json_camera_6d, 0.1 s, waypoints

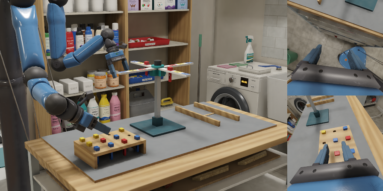R -154 125 1442, 66 42 62, 60 20 -77, 42. L -123 -119 2076, 33 94 3, -71 27 -65, 84. Base. Camera 612, 0 -97 -26
{"right": {"position": [-0.154, 0.125, 1.442], "rotation": [0.453, -0.883, 0.122, 0.601, 0.201, -0.774], "gripper": 0.042}, "left": {"position": [-0.123, -0.119, 2.076], "rotation": [0.624, -0.196, -0.757, -0.707, 0.271, -0.653], "gripper": 0.084}, "base": [0.000, 0.000, 0.000]}

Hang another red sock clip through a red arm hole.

{"right": {"position": [-0.154, 0.132, 1.443], "rotation": [0.458, -0.880, 0.122, 0.598, 0.204, -0.775], "gripper": 0.042}, "left": {"position": [-0.123, -0.119, 2.077], "rotation": [0.621, -0.201, -0.757, -0.710, 0.264, -0.653], "gripper": 0.084}, "base": [0.000, 0.000, 0.000]}
